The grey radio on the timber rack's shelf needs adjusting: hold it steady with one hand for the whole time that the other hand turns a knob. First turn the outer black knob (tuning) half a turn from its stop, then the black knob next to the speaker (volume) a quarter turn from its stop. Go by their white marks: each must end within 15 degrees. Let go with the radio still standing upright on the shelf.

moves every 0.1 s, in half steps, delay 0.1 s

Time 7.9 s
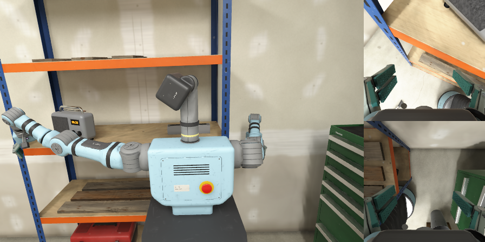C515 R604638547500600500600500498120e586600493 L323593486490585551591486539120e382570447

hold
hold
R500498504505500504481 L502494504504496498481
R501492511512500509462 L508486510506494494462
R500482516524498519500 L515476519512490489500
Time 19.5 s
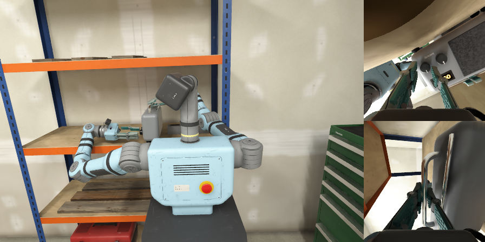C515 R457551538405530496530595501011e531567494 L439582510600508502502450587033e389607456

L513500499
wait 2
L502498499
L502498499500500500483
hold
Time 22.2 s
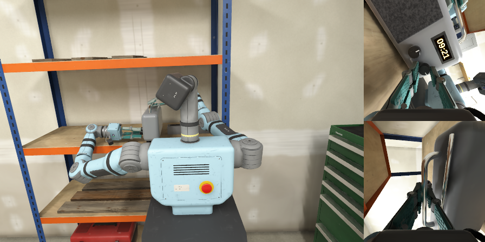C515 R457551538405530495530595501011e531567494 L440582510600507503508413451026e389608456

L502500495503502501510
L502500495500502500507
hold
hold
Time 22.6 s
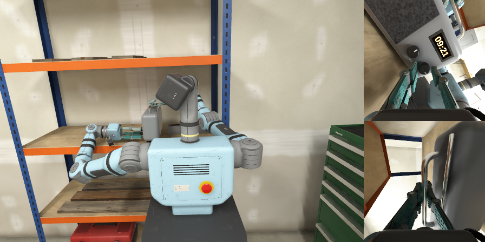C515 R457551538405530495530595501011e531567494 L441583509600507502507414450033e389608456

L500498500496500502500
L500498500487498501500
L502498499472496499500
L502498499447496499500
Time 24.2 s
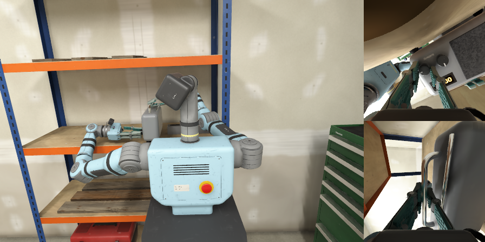C515 R457551538405530496530595501011e531567494 L441582510600508503502451587026e390608457

hold
L501500497510502501500
L501500497521502500504
L500500496538504502500
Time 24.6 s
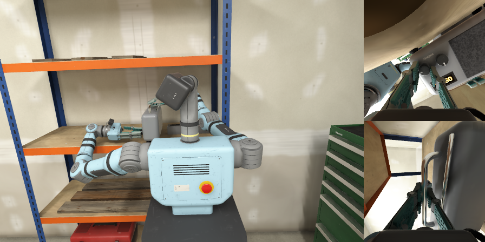C515 R457551538405530496530595501011e531567494 L441582510600507503502444583026e389608457

L500500496554506502500
L502500495568506504500
L502500495578508505500
L502500495583508505500
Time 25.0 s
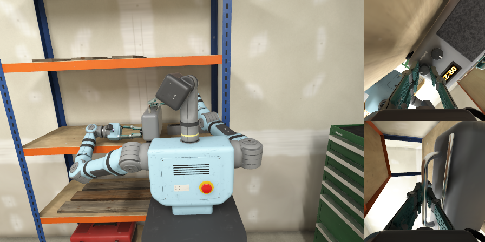C515 R457551538405530496530595501011e531567494 L440582510600507503505411546026e389608456

L502500495582508503500
L502500495580508504500
L502500495580508504500
L502500495573506503500
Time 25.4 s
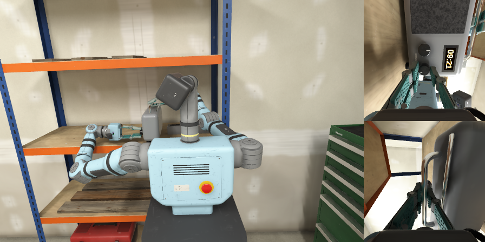C515 R457551538405530495530595501011e531567494 L441582510600507503507401485026e389608456

L502500495562506505500
L502500495545506503500
L502500495526504502500
L502500495514502501500
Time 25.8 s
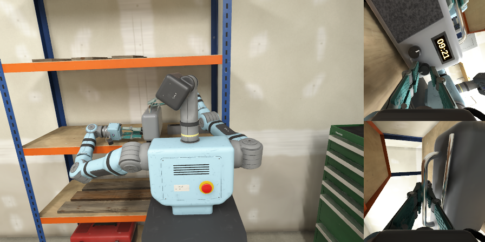C515 R457551538405530495530595501011e531567494 L440582510600507503508412452026e389608456

hold
hold
hold
hold
L501498497500500500500
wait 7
L501498497500500500510
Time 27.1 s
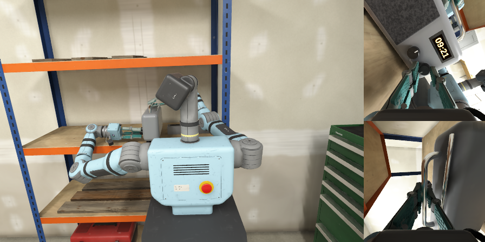C515 R457551538405530495530595501011e531567494 L440582510600507503508414450026e389608456

L501498497500500500506
hold
hold
L500500500
L495500498
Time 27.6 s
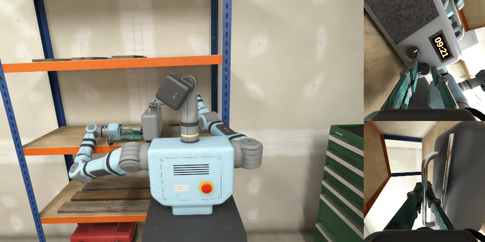C515 R457551538405530496530595501011e531567494 L440582510600507503508414450032e389608456

L488500495496500500500
L480500497477498499500
L478498501453494498500
L485498506432486496500
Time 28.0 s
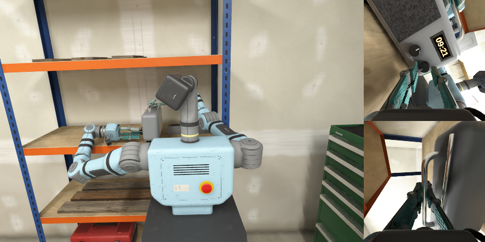C515 R457551538405530496530595501011e531567494 L437583509600507503508410457032e388607455

L493498513418478497500
L497498520415474499500
L499498523416474501500
L500498525422476504500
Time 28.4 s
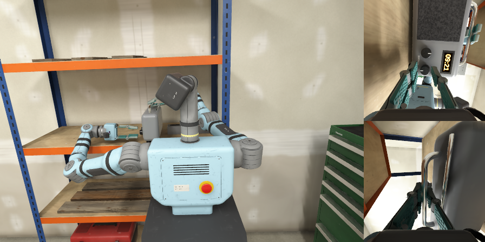C515 R457551538405530496530595501011e531567494 L435583513598511515508403523032e386603452

L500498525426478506500
L501500522428482506500
L501500522425486505500
L500500521418488504500
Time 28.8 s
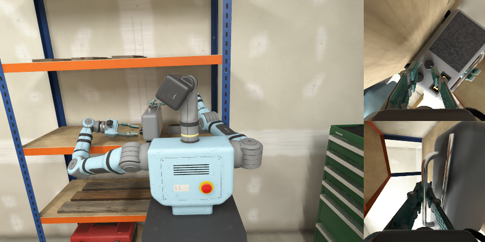C515 R457551538405530496530595501011e531567494 L435583519595525518504432573032e391604463

L504500516420492500500
L516500509445496500500
L527500503470498500500
L525500500489498501500
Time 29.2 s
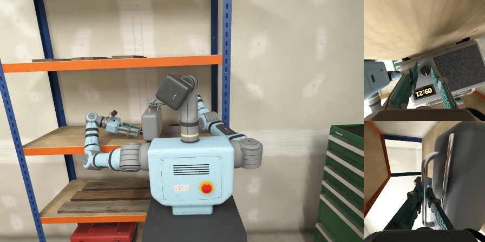C515 R457551538405530496530595501011e531567494 L437583522594533508500475597032e398603474

L517498498498498501487
L508498498
hold
hold
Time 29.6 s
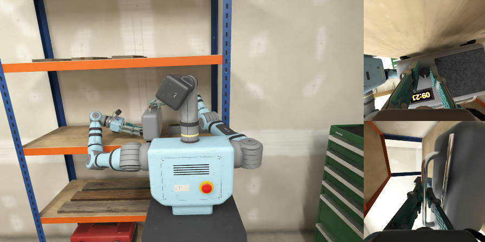C515 R457551538405530496530595501011e531567494 L440583522594533508499478597026e398603474

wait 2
L501500497500500500504
hold
L501500497504502500500
L501500497512502500500
L501500497525502500500
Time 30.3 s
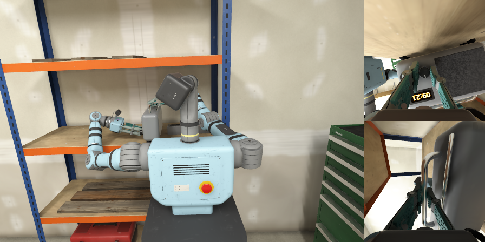C515 R457551538405530496530595501011e531567494 L440583522594533509499474596026e398604473

L501498497539504501500
L501498497552506503500
L501498497563506502500
L501498497568506504500
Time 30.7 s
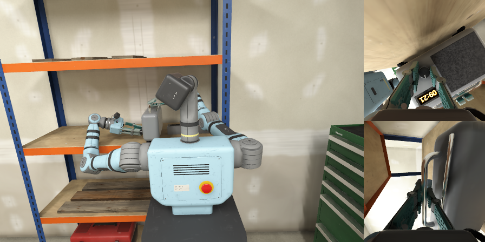C515 R457551538405530496530595501011e531567494 L440583522594528519501440580026e393605466

L500498496570508503500
L500498496568508504500
L500496496566506505500
L499498494568506504500
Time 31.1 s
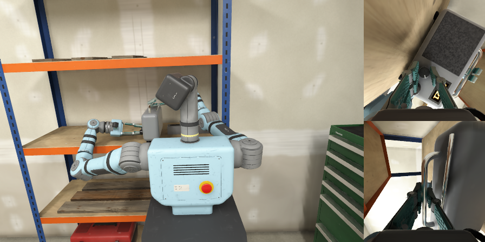C515 R457551538405530496530595501011e531567494 L440583523595516528504408538026e388606456

L499498494568506504500
L499498494562506505500
L499498494557506505500
L502498495543504504500
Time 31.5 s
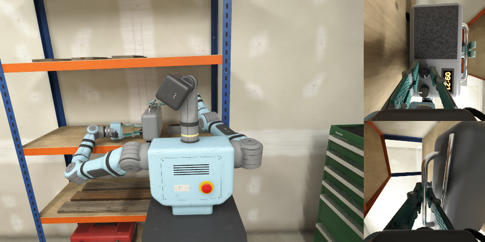C515 R457551538405530496530595501011e531567494 L440582522596504529506401491026e387606451

L502500495527504503500
L500500496514502501500
L500500496505502502500
L500500496501502502500
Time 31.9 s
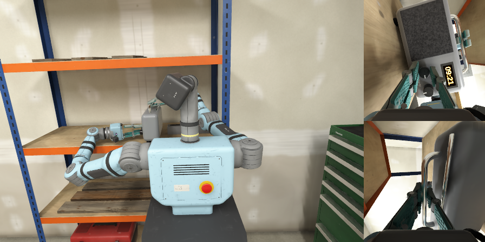C515 R457551538405530495530595501011e531567494 L440582522596500529507403478026e387607451

hold
hold
L501498497500500500500
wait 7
L501498497500500500510
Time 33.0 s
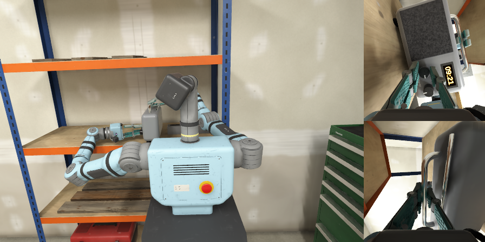C515 R457551538405530495530595501011e531567494 L440582522596500529507403478026e387607451

L501498497500500500506
hold
L495500498
R502498499500500500513 L486498496501502502500
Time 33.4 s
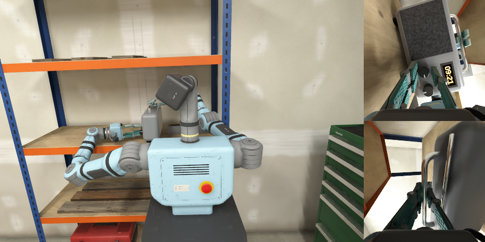C515 R457551538405530496530595501011e531567494 L440582522596500529507403478032e387607451

R502496499 L475490496
R502496499 L463478495498500501500
L462454498495496503500
L470428499492492507492
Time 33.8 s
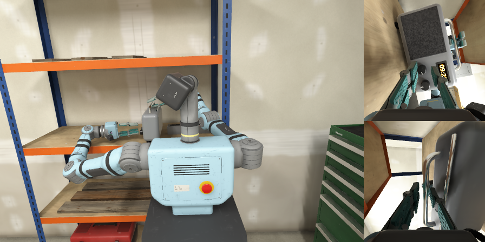C515 R457550538405530496530595501024e531566494 L432577521596503529509403479032e385603451

R504498500501504497500 L487412501490490508500
R511496499502508495500 L504404503490490508500
R522492499504514491500 L523406505489490508500
R532490501506518490500 L541416512488488507500
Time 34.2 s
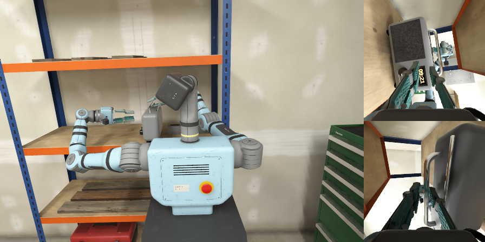C515 R459549538406534502534594501024e531569495 L432558521593513535518402489024e388595463

R543482495509524495500 L559432520488486507500
R552474487512530500500 L574456528489486508500
R551462465508526507500 L579480532492488507500
R541452441503514510500 L572498531496494502500
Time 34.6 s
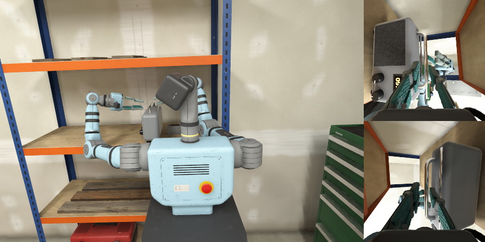C515 R470543534409532524534594500024e531579496 L447548527588523542525403500024e400590480

R528450423499502510500 L555506525
R520454412497494511536 L540508519499498498500
R517458406498490513500 L528508514
R516462404496488514500 L521506509502498499476
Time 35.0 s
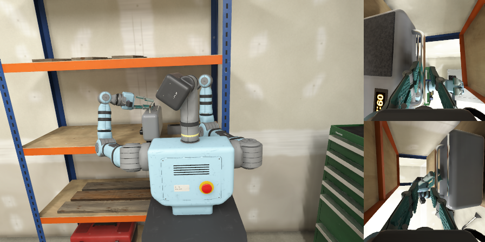C515 R476533516406524525524597499043e531579495 L456550532587523543525403501024e407592486

R515464403496486514500 L512504505
R513464404497484511500 L503504501500500500500
R510466410498486508500
R508470418498488508500
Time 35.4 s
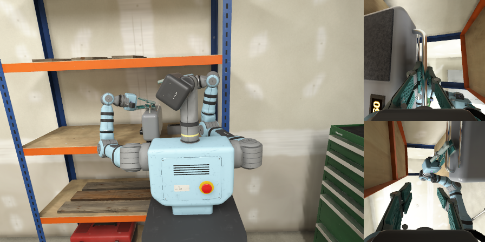C515 R479526498403516518516599499060e531577495 L457551533587523543525403501011e408594486

R506480437498488505500
R505488459499492503500 L500498500
R502492478499494503500
hold
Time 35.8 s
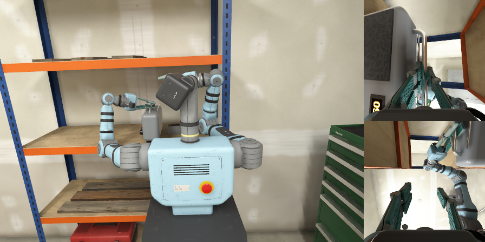C515 R480522486402512513512599499060e531573495 L458551533587523543525403501011e408594486

hold
hold
hold
hold
R501500502
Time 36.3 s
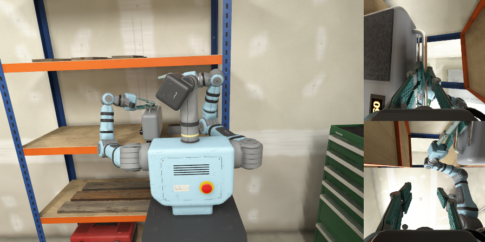C515 R480522486401512512512599499060e531573495 L457551533587523543525403501011e408594486

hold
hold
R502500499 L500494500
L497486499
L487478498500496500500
